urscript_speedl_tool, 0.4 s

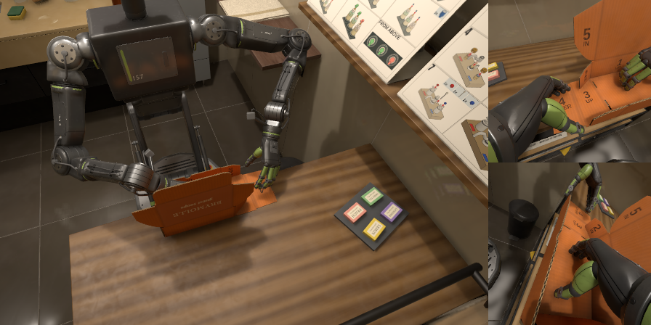R -165 897 492, 2 100 -1, 99 -1 16, 86, tips 16 -4 124, 21 97 125, 4 98 125, -13 98 122, -28 98 106. L 54 866 589, -50 84 -23, -36 5 93, 84, tips 15 1 126, 21 -97 126, 4 -99 126, -13 -100 122, -28 -100 105. Base. Camera 1734, 2 81 59, 100 -3 0

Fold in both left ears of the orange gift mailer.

speedl(in_tool([0.000, 0.000, 0.000, 0.00, 0.00, 0.00]), a=5) # right
rq_move(67) # right
set_thumb([-0.002, 0.002, 0.000]) # right
set_index([0.000, 0.000, 0.000]) # right
set_middle([0.000, 0.000, 0.000]) # right
set_ring([0.000, 0.000, 0.000]) # right
set_little([0.000, 0.000, 0.000]) # right
speedl(in_tool([0.057, 0.007, 0.029, 0.30, -0.14, -0.43]), a=5) # left
rq_move(17) # left
set_thumb([0.000, 0.026, -0.005]) # left
set_index([0.002, -0.009, -0.003]) # left
set_middle([-0.002, -0.003, -0.001]) # left
set_ring([0.000, 0.000, 0.000]) # left
set_little([0.000, 0.000, 0.000]) # left
set_base([0.000, 0.000, 0.000])
